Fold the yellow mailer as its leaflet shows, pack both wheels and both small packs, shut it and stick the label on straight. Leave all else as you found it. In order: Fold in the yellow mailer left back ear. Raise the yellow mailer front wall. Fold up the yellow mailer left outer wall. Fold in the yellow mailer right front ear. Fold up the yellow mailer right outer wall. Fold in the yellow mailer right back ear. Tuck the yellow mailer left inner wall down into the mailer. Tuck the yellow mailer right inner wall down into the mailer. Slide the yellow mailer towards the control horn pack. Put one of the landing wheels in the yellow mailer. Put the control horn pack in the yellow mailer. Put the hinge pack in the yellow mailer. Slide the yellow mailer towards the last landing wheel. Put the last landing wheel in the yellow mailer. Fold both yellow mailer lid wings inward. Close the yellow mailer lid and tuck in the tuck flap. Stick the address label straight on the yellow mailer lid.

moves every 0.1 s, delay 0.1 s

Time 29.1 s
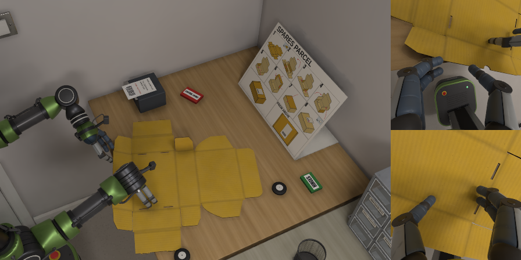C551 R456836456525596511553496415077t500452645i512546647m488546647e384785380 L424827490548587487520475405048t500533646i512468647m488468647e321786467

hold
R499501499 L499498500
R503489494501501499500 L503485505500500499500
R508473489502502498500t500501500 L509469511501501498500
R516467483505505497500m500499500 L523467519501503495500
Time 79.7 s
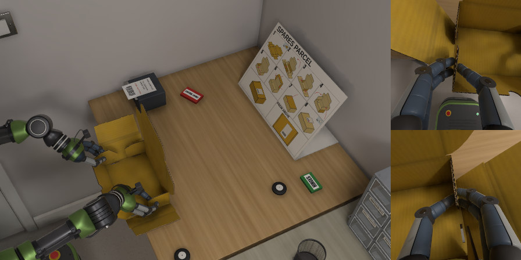C551 R464834444570568523531500405000t500494643i512508644m488508646e362786363 L419826485562574527540500408000t500508646i512491648m488490647e294781460

L515502506493502519500t500478487i500519491m500516492
L516503507492501520500t500471481i500524487m500523487
L516504507491500520500m500522488
L515505507491500520500
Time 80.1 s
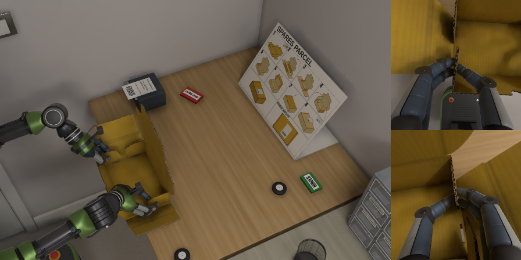C551 R464834444570568523531500405000t500494643i512508644m488508646e362786363 L423827486546587519537501407000t500506644i512493646m488492646e307784464

L515507507491500520500t500473483
Rt500521489m500469478 L514508506492501518500
L512509505492502516500
L509508503
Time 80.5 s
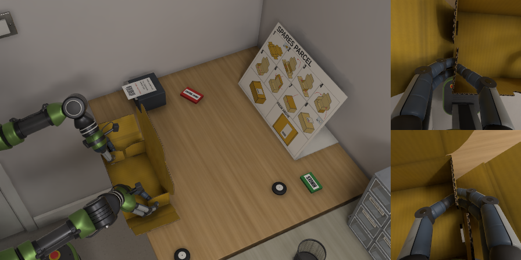C551 R464834444570568523531500405000t500494644i512508644m488508646e362786363 L428829488525596510536500407000t500506644i512492646m488492645e327786470

L505506502497501506500
hold
hold
hold
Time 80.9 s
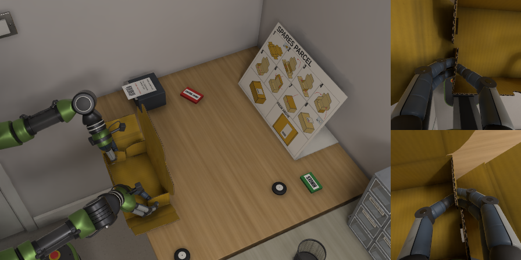C551 R464834444570568523531500405000t500494644i512508644m488508646e362786363 L428829489520598507535500406000t500506644i512492646m488492645e331786472

R507505502 L508504502500499499500
R515505505500499502500i500486495m500469478 L514503504
R522505507 L521503506
R526505509500498502500 L524503507499498499500
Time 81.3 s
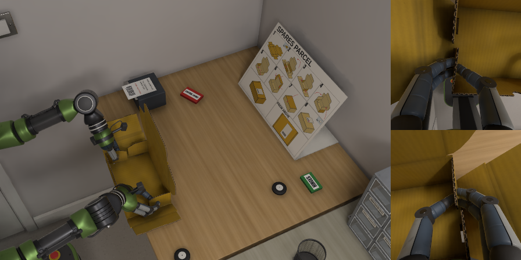C551 R466834444569568523531500405000t500494644i512508645m488508646e363786364 L430829489520598507536500407000t500506644i512492646m488492645e333786472

R527506509 L524503507
R527505509499498501500 L524503506500498499500
R527505509 L523503506500498499500
R526505508 L523503506
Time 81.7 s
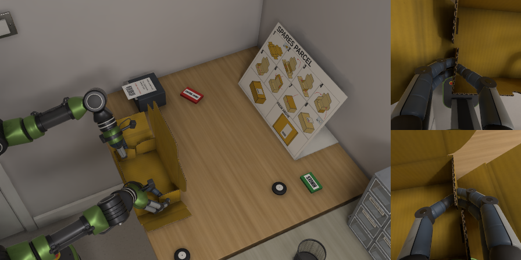C551 R473834447569568524533500406000t500494644i512508645m488507646e369786368 L438829492520598507537499407000t500506644i512492646m488492645e339785475

R519505506500499502500 L517503504
hold
hold
R502505500 L501503500
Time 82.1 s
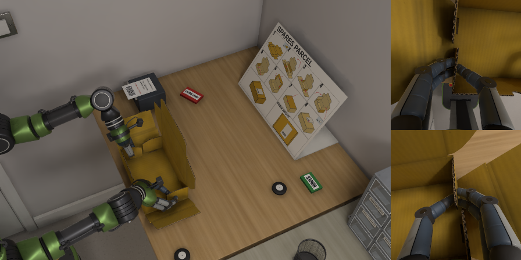C551 R479834449569568525534500406000t500494644i512508645m488507646e375786372 L443829493519598507538499408000t500506644i512492646m488492645e344784477

hold
Li500524487
R501505500500500498500t500518491i500488495m500471480
R501506501502501494500t500516493i500490497m500474483
R500507501504503490500t500514494i500491497m500475485
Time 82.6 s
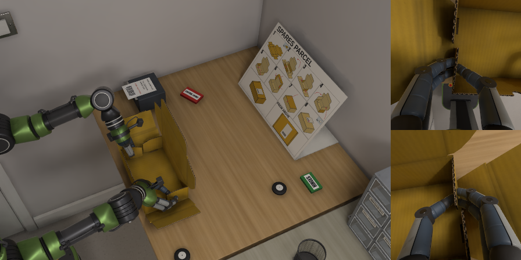C551 R479834449569568525534500406000t500494644i512508645m488507646e375786372 L443829493520598507538499408000t500506644i512492646m488492645e344784477

R500507500505503487500t500513494i500492497m500477486
R500506499504503488500t500513494
Rt500512494i500493497m500478487
R500507499t500512495m500479488
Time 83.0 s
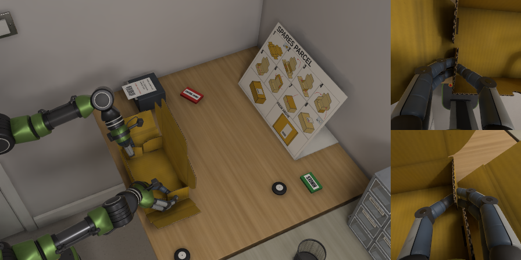C551 R479833449577558526532501405000t500493644i512508645m488507645e372786370 L443829493520598507538499408000t500506644i512492646m488492645e345784477

hold
Ri500494498
Rm500480489 L501504500500500500500
hold
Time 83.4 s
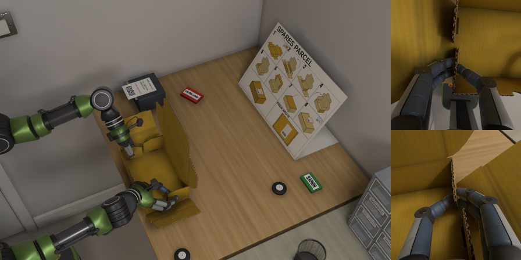C551 R479833449578558525531500405000t500493645i512508646m488507645e372786370 L443829493520598507538499408000t500506644i512492646m488492645e344784477

hold
Lt500480489i500519491m500516493
L500503500t500493497i500507497m500506498
L500502499t500501500i500499500m500499500
L500501499t500502500i500498500m500498500
L499495499t500503500i500497500m500497500
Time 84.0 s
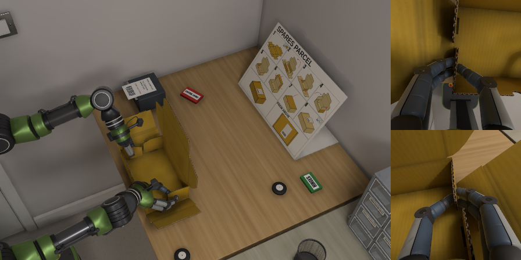C551 R479833449578558525531500405000t500493645i512508646m488507645e372786370 L443829493520598507538499408000t500507644i512491647m488490645e345784477

L497486499t500504500i500496500m500496500
L493470499500500499500t500515501i500487500m500487501
L490457501500500497500t500522501i500480500m500479501
L487450511500500492500t500527501i500475500m500474501
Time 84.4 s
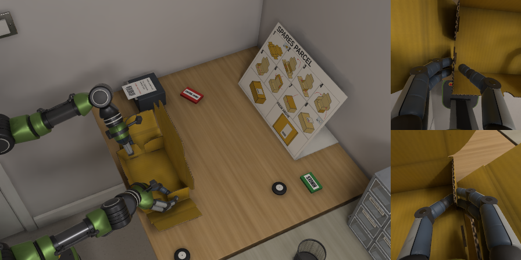C551 R479834449579555526531500405000t500493645i512508646m488507645e371786370 L442824493520598507538499408017t500517645i512483647m488482646e344784476

L486449523500501486500t500522500i500478500m500478500
Ri500494497m500481490 L484453536500501481500m500487500
L484459545500502479500
L483470554500501481500
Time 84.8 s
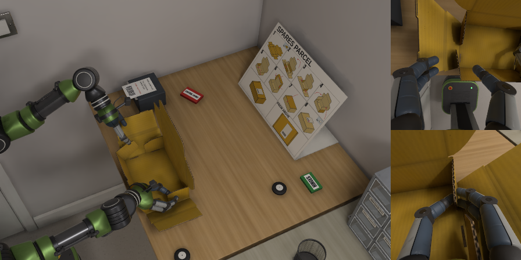C551 R479834449579555526531500405000t500493645i512508646m488507646e371786369 L438808500535594507537493407066t500542646i512459647m488459647e340785477

L483482561501501485500
L483494565t500501500
L484504566501500495500
L488517560500501497500
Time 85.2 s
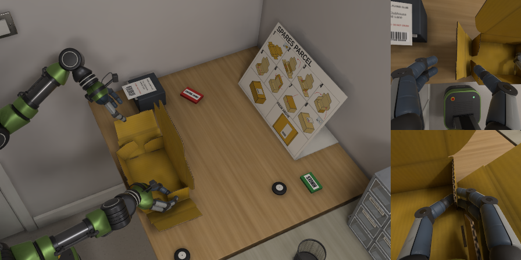C551 R479834449579555526531500405000t500493645i512508646m488507646e371786369 L433802519549587506534488407068t500543645i512458647m488458647e337785479

L494529551499501499500
L502540534497502500500
L508543519496502501500
L508534507
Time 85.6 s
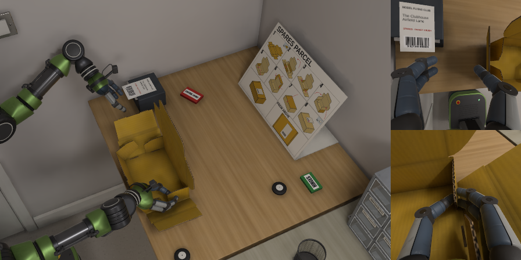C551 R479834449579555526531500405000t500493645i512508646m488507646e371786369 L432811535551586504532485407068t500543645i512458647m488458647e340784486

hold
hold
hold
hold
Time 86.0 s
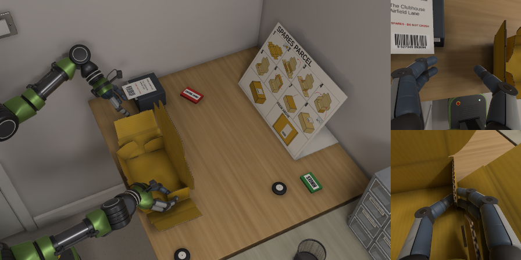C551 R479834449579555526531500405000t500493645i512508646m488507646e371786369 L433818536550586501532483407068t500543645i512458647m488458647e342783488

L497478495503499500500t500496500i500504500m500504500
L496457490506498500500t500488500i500512500m500512500
L499445478508497500500t500488500i500512500m500512500
L503450466509496500500t500488500i500512500m500512500
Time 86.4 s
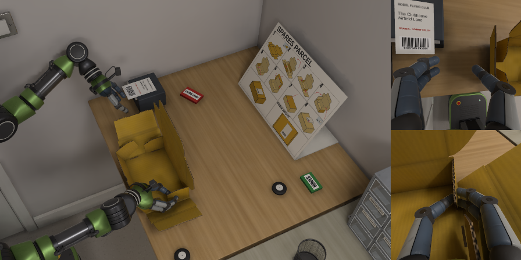C551 R479834449579555526531500405000t500493645i512508646m488507646e371786369 L433811535550586505533486406055t500536646i512464647m488464647e341783487

L511466451509496499500t500488500i500512500m500512500
L518481441509496499500t500497499i500502499m500503499
Ri500492497m500482490 L523496436508496499500t500487496i500510497m500510497
L527506436508497499500t500495500i500505500m500505500
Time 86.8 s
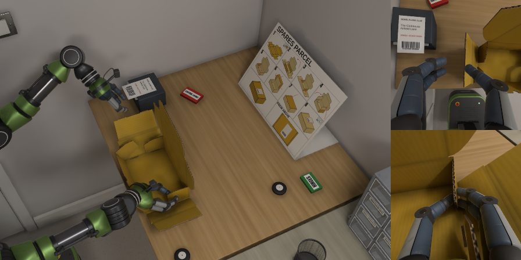C551 R479834449580555526531500405000t500493645i512508646m488507646e371786369 L436800520550585516537496407034t500526645i512474646m488475646e338785481

L530520444508498499500t500497501i500503501m500503501
L533533454508500500500t500503501i500499501m500499501
L535544466507501501500t500489497i500508498m500509498
L535549477506502501500t500500501i500502500m500501500
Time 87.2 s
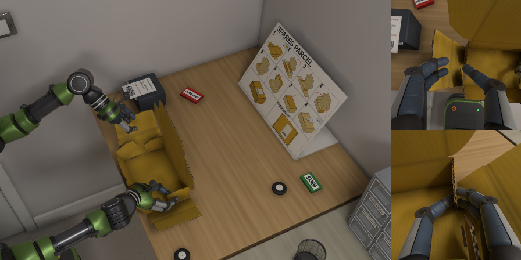C551 R479834449580555526531500405000t500493645i512508646m488507646e371786370 L446807503549583525539504408026t500521645i512479646m488479646e336786474

L531547489t500494499i500505499m500505499
L526542500t500505502i500498501m500497501
L521535506i500498501
L516529508
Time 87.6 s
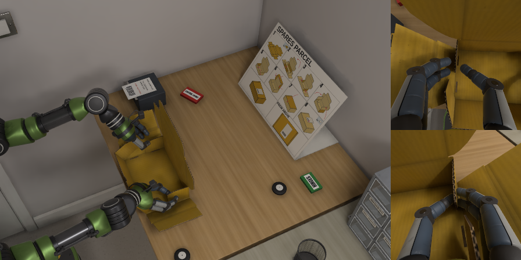C551 R479834449579555526531500405000t500493645i512508646m488507646e371786369 L457823500549583528538509408020t500519645i512482646m488481646e341785475

L511519506
L505510504t500501500
hold
hold
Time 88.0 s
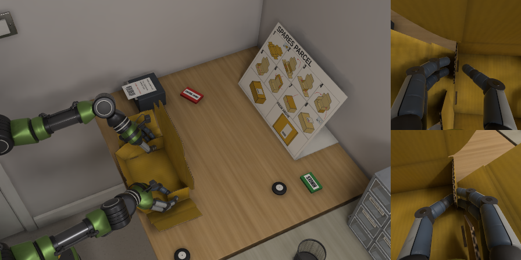C551 R479834449579555526531500405000t500493645i512508646m488507646e371786369 L460827502549583528538508408023t500521646i512481647m488480646e344784476

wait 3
Lt500495500i500505500m500504500
L500499499
Lt500495500i500505500m500505500
Lt500495500i500505500m500505500
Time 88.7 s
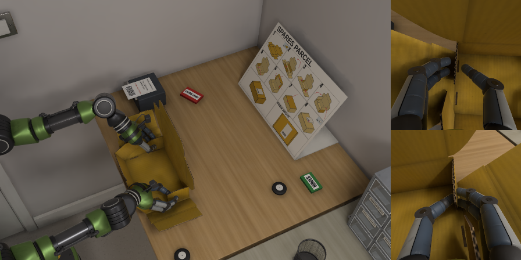C551 R479834449579555526531500405000t500493645i512508646m488507646e371786369 L460827502549583527538508408017t500518646i512484647m488483646e344784476

L501500499501499500500t500495500i500505500m500505500
Ri500492496m500483491 Lt500495500i500505500m500505500
Lt500495500i500505500m500505500
Lt500495500i500505500m500505500
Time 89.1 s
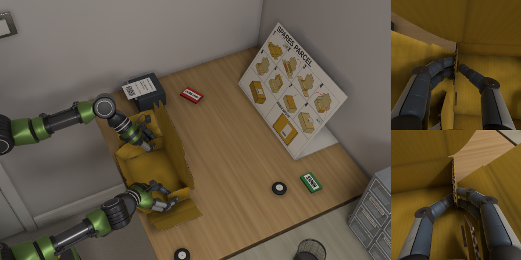C551 R479834449579555526531500405000t500493645i512508646m488507646e371786369 L460828501549583528538509408006t500512646i512489647m488488646e344784476

L500499500t500495500i500506500m500505500
Lt500500499i500501500m500505500
Lt500489494i500510495m500508496
Lt500478487i500518490m500515492
